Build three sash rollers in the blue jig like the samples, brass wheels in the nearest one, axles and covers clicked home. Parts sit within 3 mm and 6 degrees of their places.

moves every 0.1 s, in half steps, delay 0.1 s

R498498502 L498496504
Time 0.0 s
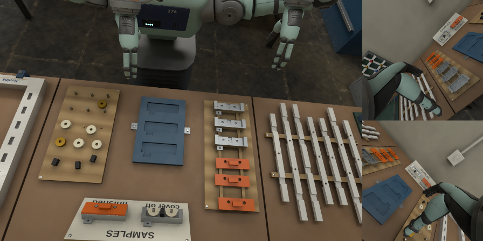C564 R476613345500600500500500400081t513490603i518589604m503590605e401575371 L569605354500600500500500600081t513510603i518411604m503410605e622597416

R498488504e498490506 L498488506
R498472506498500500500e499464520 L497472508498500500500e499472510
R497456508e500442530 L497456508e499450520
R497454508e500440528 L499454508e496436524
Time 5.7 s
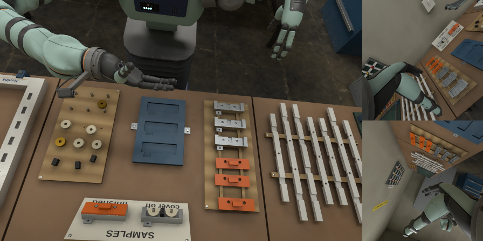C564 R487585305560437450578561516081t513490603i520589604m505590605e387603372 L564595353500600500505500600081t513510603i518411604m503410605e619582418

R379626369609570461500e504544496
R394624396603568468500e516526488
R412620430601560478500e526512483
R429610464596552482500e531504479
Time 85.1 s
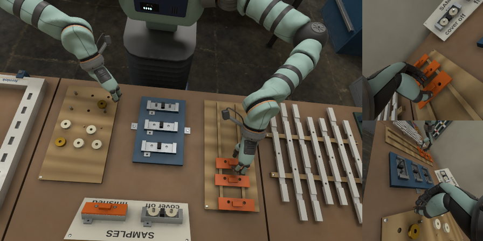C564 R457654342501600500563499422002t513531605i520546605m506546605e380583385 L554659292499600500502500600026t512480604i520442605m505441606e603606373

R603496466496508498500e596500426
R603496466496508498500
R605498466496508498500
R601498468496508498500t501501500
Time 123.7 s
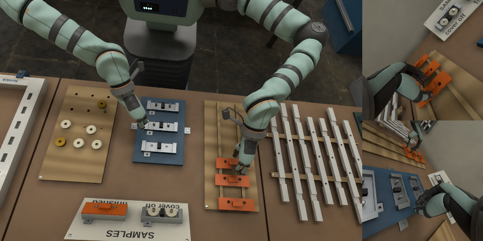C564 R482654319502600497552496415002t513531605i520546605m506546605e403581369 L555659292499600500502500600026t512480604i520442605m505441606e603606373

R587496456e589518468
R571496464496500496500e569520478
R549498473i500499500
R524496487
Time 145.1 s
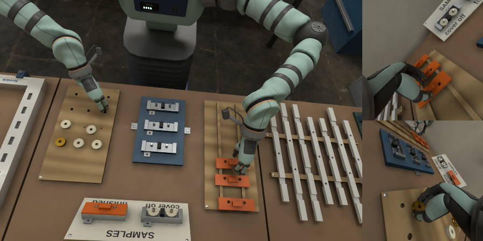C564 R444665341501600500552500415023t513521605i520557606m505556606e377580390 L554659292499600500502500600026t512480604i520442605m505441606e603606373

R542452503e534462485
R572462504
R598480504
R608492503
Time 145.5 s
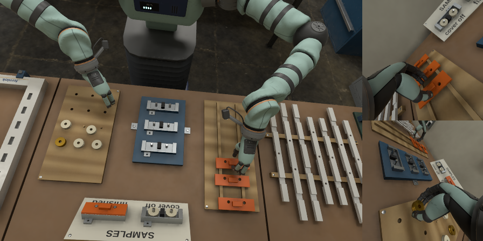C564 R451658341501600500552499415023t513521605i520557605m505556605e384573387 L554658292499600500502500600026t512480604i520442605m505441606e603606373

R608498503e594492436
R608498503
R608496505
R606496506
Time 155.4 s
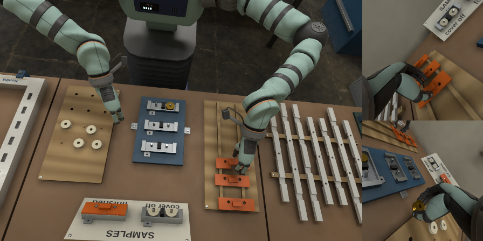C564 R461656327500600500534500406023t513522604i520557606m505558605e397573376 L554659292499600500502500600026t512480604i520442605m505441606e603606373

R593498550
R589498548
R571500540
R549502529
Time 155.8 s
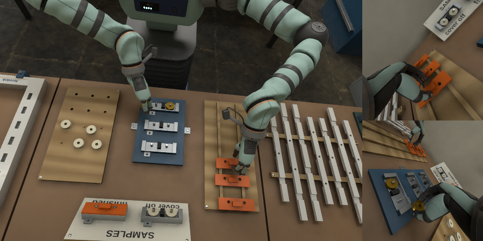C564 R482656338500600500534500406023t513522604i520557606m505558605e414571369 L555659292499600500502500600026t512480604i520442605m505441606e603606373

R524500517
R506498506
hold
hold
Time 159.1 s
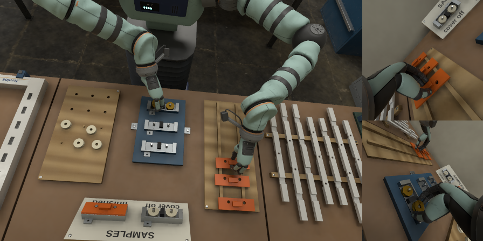C564 R491661342500600500534500406027t513520604i520559606m505560605e421574366 L554662292499600500502500600013t513473605i520448605m505448606e603608373

R500478502t500492500i500508500m500507500 Lt500497499m500502499
R500476502t500493500 L498498502t500492498i499504499m500504499
R498484502 Lt501487496i499506498m500506497
R498492502m500501500 Lt501487496i499506498
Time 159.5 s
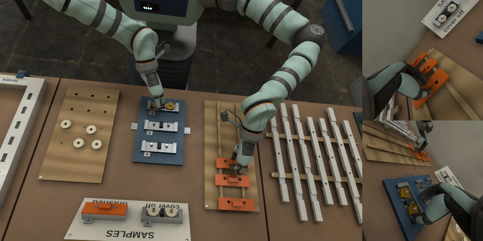C564 R491657343500600500535499406040t513514605i520566606m505566605e421571368 L555662292499600500502500600011t513472604i520449605m505449605e603608373

Lt501487496i499506498m500506498
hold
R494498500 L498496502
R478498485 L498488502
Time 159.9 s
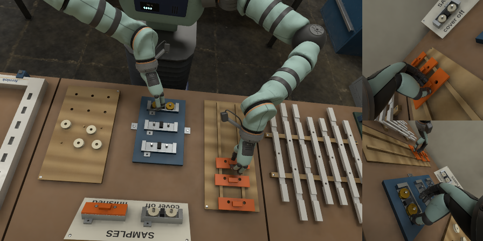C564 R491657342500600500535500406042t513512604i520567606m505567605e421570368 L555662292499600500502500600010t513472604i520450605m506450605e603608373

R459496467500496500500i500499500 L496478504
R437494451500492500500 L482466518
R421496438500490500500 L463462533
R414498432500490500500 L443472549
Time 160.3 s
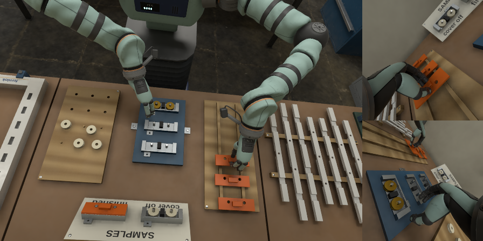C564 R481657334500600500538500408042t513512604i520567606m505567605e412572369 L552658294499600500502500600010t513472604i520449605m506450605e603606373

R414498432498490500500e446514519 L431486560
R416496430498490500500 L424494566
R418496430500488500500 L424498568502502500500
R416500432500488500500 L424498566
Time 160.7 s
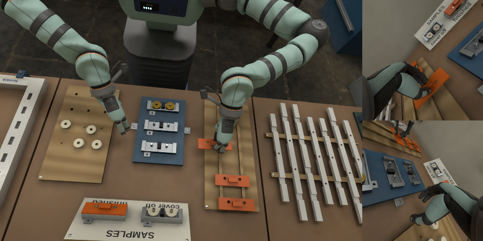C564 R462656318501600500545500411042t513512604i520566606m505567605e399575374 L537655307499600499502501600010t513472604i520449605m506450605e601604372

R419504436498490500500 L422496566500502500500
R439516453498492502500 L424496566500502500500
R463526471498494502500 L424498566
R484518488 L426498566
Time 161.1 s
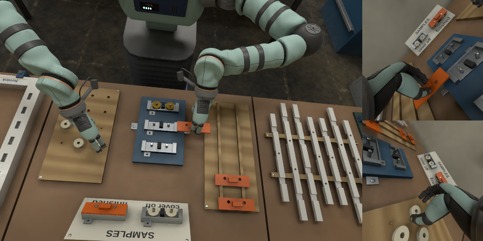C564 R448659306501600500551500414042t513512604i520566606m505567605e392580375 L523655319500600499503501600010t513472604i520449605m506450605e595603367

L426496566502502500500
L426496566
L430498564
L443498553
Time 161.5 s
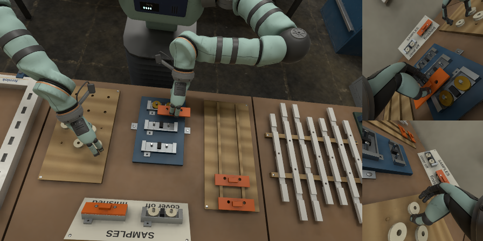C564 R446661304500600500552500415042t513512604i520566606m505567605e392583374 L504656335500600500504500600010t513472604i520449605m506450605e582601359

L461498535
L482498520500502502500
R502496502 L496498508
hold
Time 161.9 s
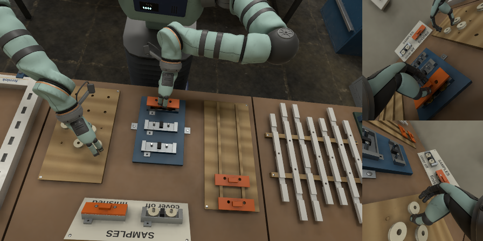C564 R446661304501600500552500415042t513512604i520566606m505567605e392583374 L497656342499600500505500600010t513472604i520449605m506450605e572599355

hold
hold
hold
R502498504
R504498504
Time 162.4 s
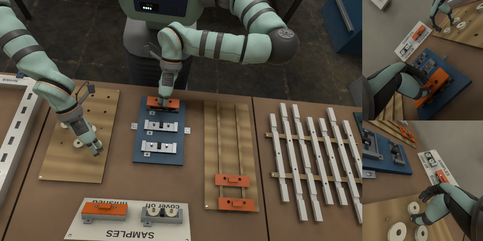C564 R446661304500600500552500415042t513512604i520566606m505567605e392583374 L497656341499600500505500600010t513472604i520449605m506450605e572600355

Lt502488496m499507497
hold
hold
hold
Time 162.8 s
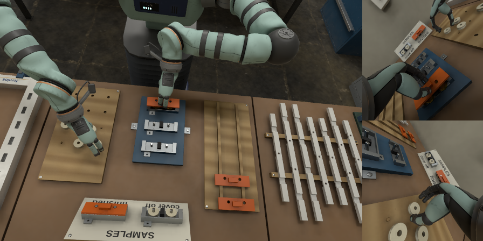C564 R446661304500600500552500415042t513512604i520566606m505567605e392582374 L497656341499600500505500600009t513472604i520449605m505450605e572600355

hold
hold
L502502500498504498500
L502506498496508496500
L500506498498506496500
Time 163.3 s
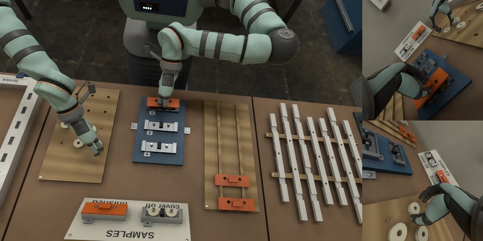C564 R446661304500600500552500415042t513512604i520566606m505567605e392582374 L497656341500600500506500600009t513472604i520449605m505450605e572600355

L500504500
L500504502
L500504504
L500502504t500488496m500506497
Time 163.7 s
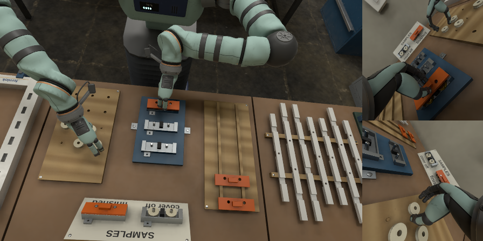C564 R446661304500600500552500415042t513512604i520566606m505567605e392582374 L497658341501600499509501600009t514472604i520449605m505450605e572602355

hold
L502498502
hold
hold
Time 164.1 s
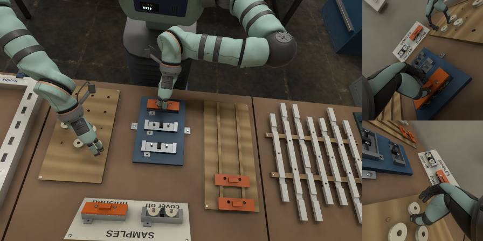C564 R446661304500600500552500415042t513512604i520566606m505567605e392582374 L497659341501600499509501600009t513472604i520449605m505450605e572602355

hold
L500502502
L500506502
L502510502
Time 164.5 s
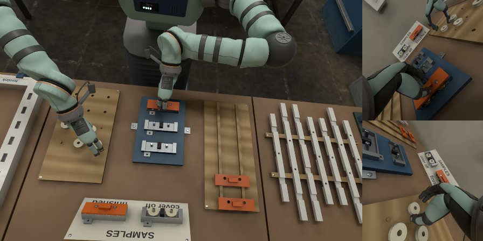C564 R446661304500600500552500415042t513512604i520566606m505567605e392582374 L497659341501600499509501600009t513472604i520449605m505450605e572602355

L502516500
L504520498
R502498500 L504524498
L504526498
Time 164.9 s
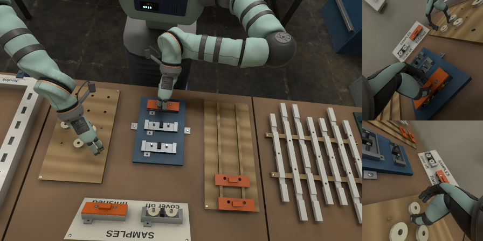C564 R446661305500600500552499415042t513512604i520566606m505567605e392583374 L497660341501600498509502600009t513471604i520449605m505450605e572603355

hold
hold
hold
R502506498t500503500i500497500m500497500 L502512500t501491497i499504498m500504498
R502514498t500505500i500495500m500495500 L502500502t500497499i500501499m500502499
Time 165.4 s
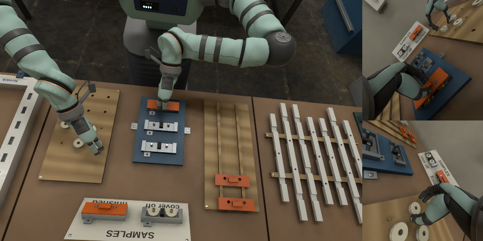C564 R446661305500600500552499415042t513512604i520566606m505567605e392583374 L497660341501600499509501600009t513472604i520450605m505450605e572604355

R500514500i500494500m500495500 L502496504t500501500i500499500m500499500
R500510504t500505500i500494500m500495500 L502494504t500501500i500499500
R502504506t500504500i500494500m500495500 L502490504t500502500i500498500m500498500
R502500506t500504500i500493500m500495500 L502484504t500502500i500497500m500497500
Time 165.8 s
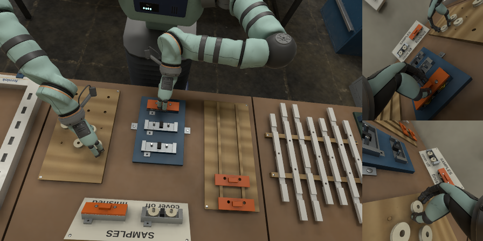C564 R446665304500600500552500415031t513517605i520560606m505561605e392584373 L497660340501600499509501600012t513474604i520448605m505449605e572603355

R502500504t500504500i500493500m500495500 L500478504t500505500i500494500m500493500
Rt500499500i500499500m500495500 L500478502
Rm500495500 L500486502
Rt500503500i499496499m500499500 Lt500502500
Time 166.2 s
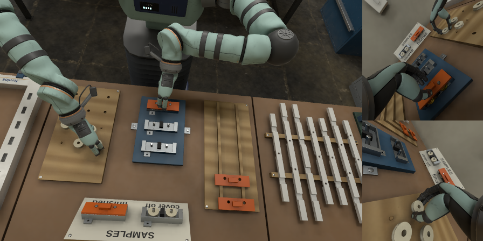C564 R446665304500600500552499415025t513518605i521556606m505556605e393584373 L497656341501600499509501600022t513477604i520444605m505443605e572600355

Rt500508499i499493499m500499499
Rt501513497i499492498m500497498
R500498504t501514497i499492498m500496498 L504496498
R500490504 L518494482
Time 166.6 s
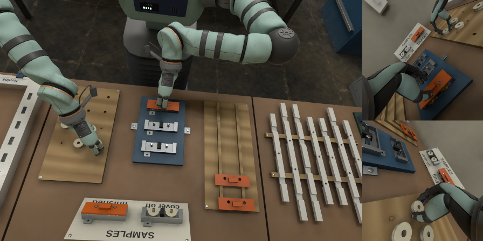C564 R446665304500600500552499415024t512519605i520555606m505555605e393584373 L497655341501600499509501600025t513479604i520442605m505442605e572599355

R504478504 L535492463
R522460511i498491497m500495498 L553492443
R544450517e524470497 L568496428500498502500
R571464526e546464487 L576498422
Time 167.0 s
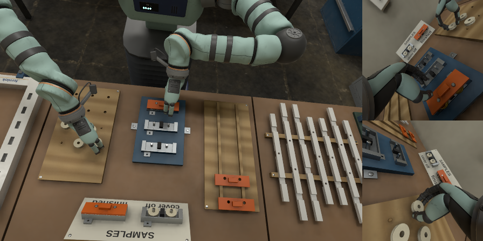C564 R448661305501600500552499415023t512519605i521555606m506555605e393582374 L504655333502600499509501600025t513479604i520442605m505442605e580601358

R593482532 L578498420500498500500
R603494536 L576498420500496500500
R603496536 L572496420
R601498536 L572496420498498500500
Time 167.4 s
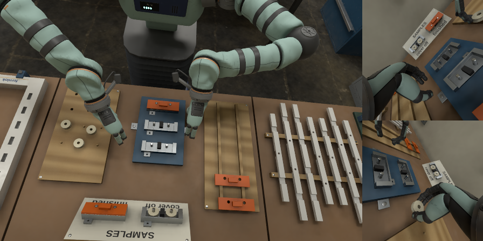C564 R464656310500600500552500415023t512519605i520555606m506555605e404575371 L518655317501600500507500600025t513479604i520442605m505442605e592604364

R601498538 L572498420498498500500
R601498538e578496482 L572498420498498500500
R597498534e582496486 L572496420498498500500
R579500528 L572498422500498500500
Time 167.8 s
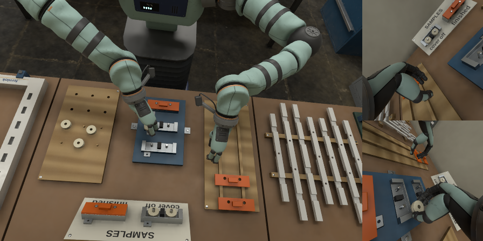C564 R486656318500600500552500415023t512519605i520555606m506555605e420573367 L535655299500600500506500600025t513479604i520442605m505442605e596606367

R556502521 L566502426
R528500513 L547514443498498500500
R506498506 L529522465
L512514484
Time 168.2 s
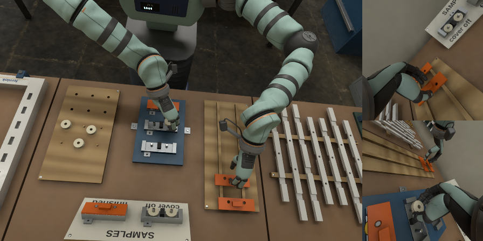C564 R502657323500600500552500415023t512519605i520555606m506555605e431573365 L550656282500600501504499600025t513479604i520442605m505442605e594609366

hold
hold
Rt503512497i499492498m499496499
hold
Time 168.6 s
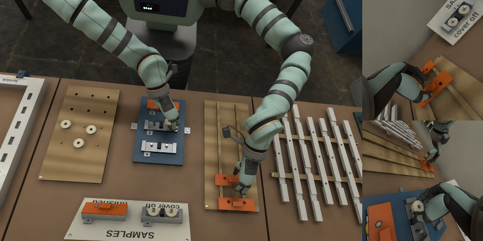C564 R502657323500600500552500415023t512519605i520555606m506555605e431573365 L553659278500600500504500600025t513479604i520442605m505442605e593611365

hold
R496498502 L494496502
R494498502
R496496502
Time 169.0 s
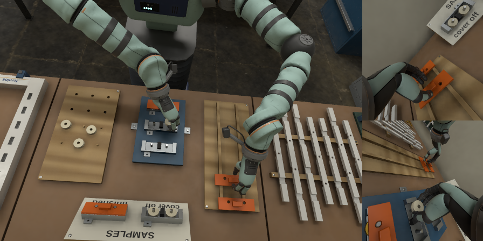C564 R502657323500600500552500415023t513519604i520555606m505554605e431573365 L553659278500600500504500600025t513479604i520442605m505442605e593611365

R498496502 L496496504
hold
L498496502
Rt500512497
hold
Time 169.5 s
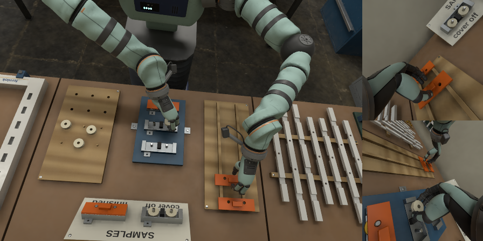C564 R502657323500600500552500415023t513519604i520555606m505554605e430573365 L553659278500600500504500600025t513479604i520442605m505442605e593611365

hold
hold
R498502502
R498506502
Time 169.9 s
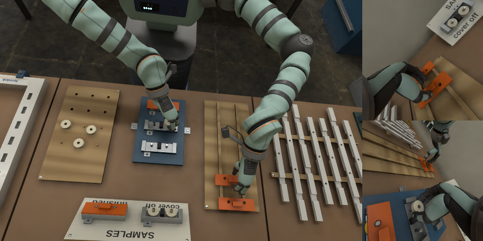C564 R502657323500600500552500415023t512519604i520555606m505555605e430573365 L553659278500600500504500600025t513479604i520442605m505442605e593611365

R498508502
R498506502
R498504502
R498502504
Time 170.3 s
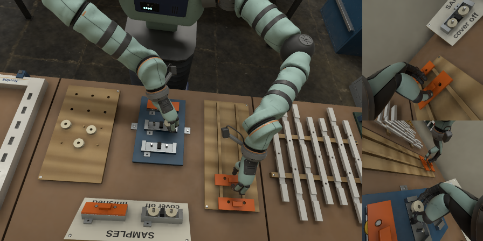C564 R502659322500600500552500415023t512519604i520555606m505555605e430575364 L553659278500600500504500600025t513479604i520442605m505442605e593611365

R498504504
R498504502
hold
hold
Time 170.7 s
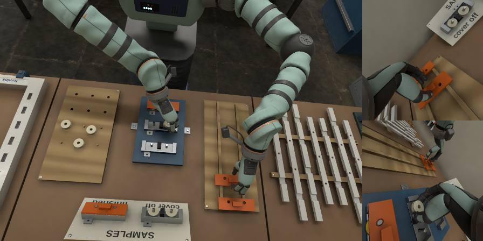C564 R502660323500600500552500415023t512519604i520555606m505555605e430576364 L553659278500600500504500600025t513479604i520442605m505442605e593611365

hold
R498498504t501506499i499496499m500498499
R498500504t500501500i500499500m500499500
Rt500499500i500501500m500501500
R498496502t500498500i500502500m500502500
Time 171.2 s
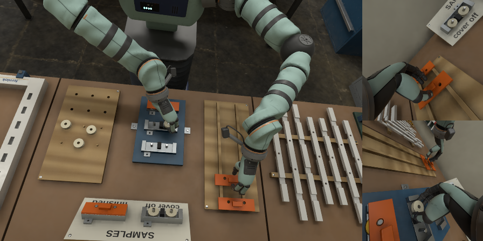C564 R502661323500600500552500415024t512519604i520556606m505555605e430576364 L553659278500600500504500600025t513479604i520442605m505442605e593611365

R498490502t500498500i500503500m500503500
R498484502t500498500i500503500m500503500
R498478504t500493500i500510499m500509500
R492476504t500495500m500509500
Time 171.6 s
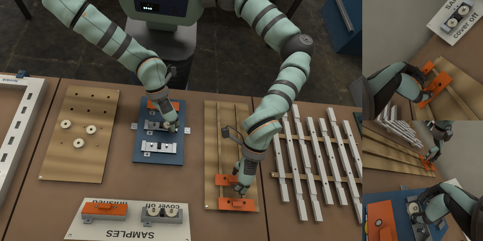C564 R502659322500600500552500415030t512516604i520559606m505558605e430575364 L553659278500600500504500600025t513479604i520442605m505442605e593611365

R462484499500502500500t501497500
R426492494500504500500i500502500
R402496494500508500500e430494514
R392498493500510500500e426494520
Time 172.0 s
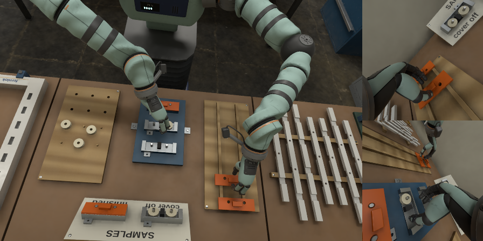C564 R491656321500600499550499413042t513512604i520567605m505566605e423573366 L553659278500600500504500600025t513479604i520442605m505442605e593611365

R390498493500510500500
R390498493502512500500
R388498491502512502500
R388498491500510502500
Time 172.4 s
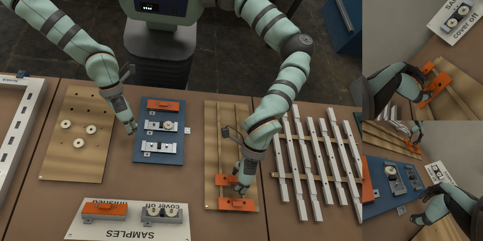C564 R467656319501600500543500410042t513512604i520566605m505567605e405572372 L553659278500600500504500600025t513479604i520442605m505442605e593611365

R390500491500510500500e439504537
R396504492500510500500e443512535
R422516496500508502500e453530521 Le494496496
R452526499e472532505
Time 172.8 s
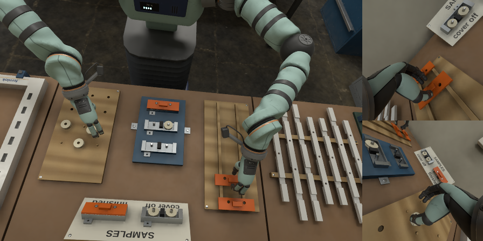C564 R444658317501600500536499407042t513512604i520566605m505567605e390574381 L552659278500600500504500600025t513479604i520442605m505442605e593611365

R478518499500502500500
R496504500500502500500
R502498502
hold
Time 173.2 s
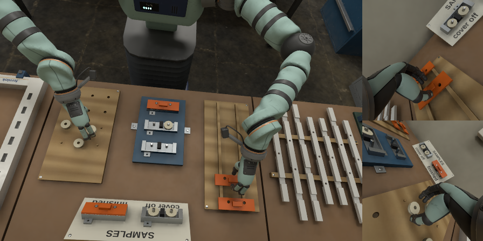C564 R440661317501600500534500406042t513512604i520566605m505567605e385578382 L552659278500600500504500600025t513479604i520442605m505442605e593610365

hold
hold
R502496502
hold
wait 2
